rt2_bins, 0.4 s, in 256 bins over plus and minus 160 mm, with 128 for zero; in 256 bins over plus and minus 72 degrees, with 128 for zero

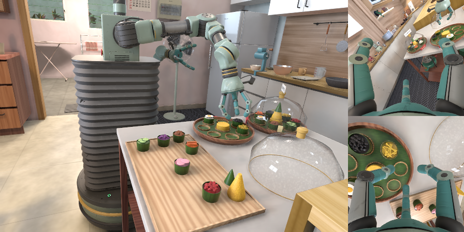R 433 -536 838, 20 -26 -95, -56 -82 10, 57, tips 0 -36 147, 32 18 147, -31 18 146. L 434 27 998, 52 -85 -7, -85 -51 -11, 142, tips 0 82 147, 71 -41 147, -71 -41 147. Base. Camera -57 -1217 1110, 29 89 -35, 95 -30 5

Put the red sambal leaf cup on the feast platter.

0 68 58 121 117 126 137 153 128 128 128 128 128 128 128 128 128 128 128 128 128 128 128 0 128 128 128 128 128 128 128 128 128 128 128 128
